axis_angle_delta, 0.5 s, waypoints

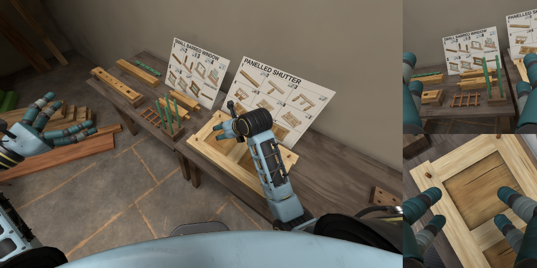R 476 -140 170, 51 14 -85, 26 -96 0, 59, tips 19 -38 131, 19 38 131, -19 38 132, -19 -38 131. L 436 317 361, 80 -60 -7, -60 -76 -25, 112, tips 19 66 131, 19 -66 131, -19 -66 131, -19 66 131. Base. Camera 123 -7 678, 56 -6 -83, -10 -100 0

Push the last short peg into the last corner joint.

right position: -0.2 -0.4 0.1; rotation: -0.56 0.79 -0.25 0.4; gripper: 5.9; thumb: 0.0 0.0 0.1; middle: 0.0 0.0 0.0; ring: 0.0 0.0 0.0
left position: 0.0 0.0 0.0; rotation: 0.57 -0.36 0.74 0.1
base: 0.0 0.0 0.0
